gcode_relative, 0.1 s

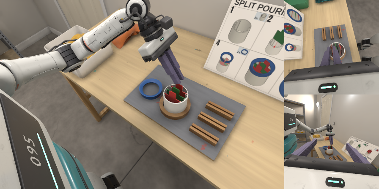R 374 -272 1163, 31 95 -7, 95 -31 1, 128. L 531 119 960, 14 -53 -84, -97 -25 0, 11. Base. Camera 243 -159 1424, 27 53 -80, 80 -59 -12

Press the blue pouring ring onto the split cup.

T2 G91 G1 X-4.2 Y12.4 Z3.0 A0.6 B-0.1 C2.8 S50.8
